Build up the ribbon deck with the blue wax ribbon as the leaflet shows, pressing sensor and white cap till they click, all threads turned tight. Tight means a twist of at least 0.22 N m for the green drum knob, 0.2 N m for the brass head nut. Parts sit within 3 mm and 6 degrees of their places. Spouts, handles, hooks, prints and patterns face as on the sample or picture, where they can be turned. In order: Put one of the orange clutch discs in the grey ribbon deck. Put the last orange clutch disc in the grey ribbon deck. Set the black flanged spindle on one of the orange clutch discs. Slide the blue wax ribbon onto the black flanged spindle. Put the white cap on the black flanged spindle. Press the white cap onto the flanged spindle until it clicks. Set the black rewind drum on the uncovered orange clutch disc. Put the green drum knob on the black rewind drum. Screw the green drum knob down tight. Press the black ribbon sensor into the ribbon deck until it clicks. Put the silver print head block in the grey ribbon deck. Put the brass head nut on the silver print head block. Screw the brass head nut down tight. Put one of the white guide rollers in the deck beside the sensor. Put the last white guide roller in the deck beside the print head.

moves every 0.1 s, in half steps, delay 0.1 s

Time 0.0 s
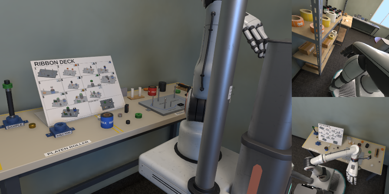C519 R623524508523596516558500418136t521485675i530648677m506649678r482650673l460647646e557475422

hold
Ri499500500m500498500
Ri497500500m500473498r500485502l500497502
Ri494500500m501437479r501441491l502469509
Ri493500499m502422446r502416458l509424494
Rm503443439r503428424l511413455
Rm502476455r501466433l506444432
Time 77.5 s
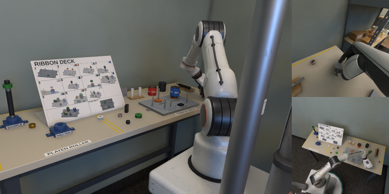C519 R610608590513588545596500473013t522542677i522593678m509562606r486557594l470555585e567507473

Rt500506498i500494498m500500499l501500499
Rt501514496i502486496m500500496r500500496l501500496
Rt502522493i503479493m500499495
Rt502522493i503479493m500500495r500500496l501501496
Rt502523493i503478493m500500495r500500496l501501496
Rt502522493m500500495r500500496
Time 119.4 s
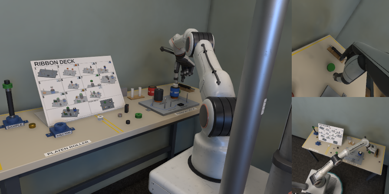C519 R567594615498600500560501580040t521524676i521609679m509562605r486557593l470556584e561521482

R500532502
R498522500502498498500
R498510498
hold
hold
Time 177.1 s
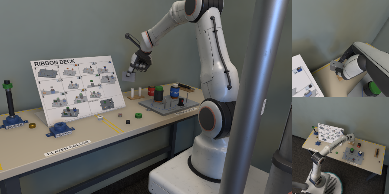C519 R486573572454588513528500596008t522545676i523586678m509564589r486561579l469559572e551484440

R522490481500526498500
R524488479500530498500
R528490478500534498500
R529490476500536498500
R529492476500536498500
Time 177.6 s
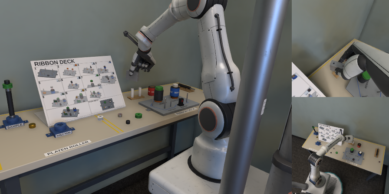C519 R492570567460588525553500585008t522545676i523586678m509564589r486561579l469559572e551481433

R527492476500538498500
R529494476500538498500t505525492
R529494476500538498500
R529496474498538498500
R529498476498538500500
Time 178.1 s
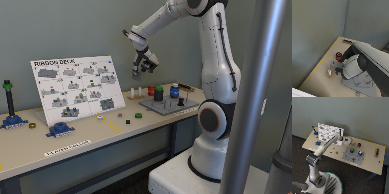C519 R501569560472588538581500558008t523545676i523586678m509564589r486561579l469559572e549481431

R527498476498536500500
R529498476498538498500
R529498476498538498500
R529500476500538498500
R529500476500538498500
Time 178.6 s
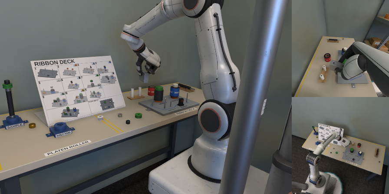C519 R508569555485588545595501531008t523545676i523586678m509564589r486561579l469559572e546482432

R527500476498538498500
R528500478498538500500
R529498478498538500500
R531500476498538498500
R531500476498538498500
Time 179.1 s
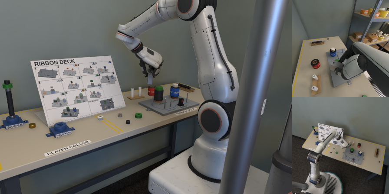C519 R517568549501588547600501496008t523545676i523586678m509564589r486561579l469559572e542485437

R531500478500538500500
R531500476500538500500
R533502476498538500500
R533504476498536498500
R535506475498538498500
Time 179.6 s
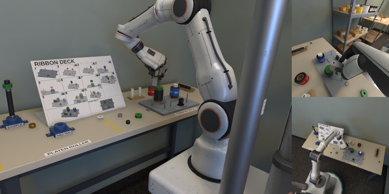C519 R526569542517588544592501462008t523545676i523586678m509564589r486561579l469559572e540488442

R535508475498538500500
R535510475498536500500
R535512475500534500500
R529516478500532500500
R526520483498528500500
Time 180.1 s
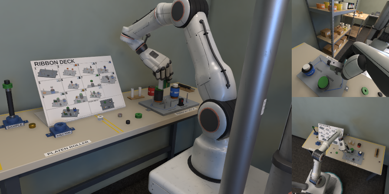C519 R535572535531588536575501434008t523545676i523586678m509564589r486561579l469559572e541490447

R519522488498522500500t502525492
R513520490500516500500
R507518493500512500500
R504518498500508500500
R502510500500504500500
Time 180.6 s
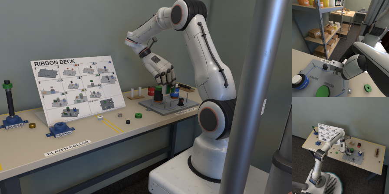C519 R539578533536588529562500422008t523545676i523586678m509564589r486561579l469559572e540493451

hold
hold
hold
hold
R500500498
hold
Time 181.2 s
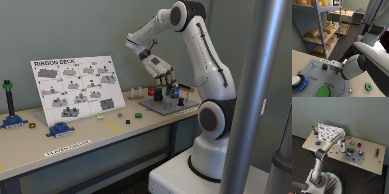C519 R539579533537588529561500421008t523545676i523586678m509564589r486561579l469559572e540493451

hold
hold
R502500498
R502504498500496500500
R501508496
R501508496500498500500
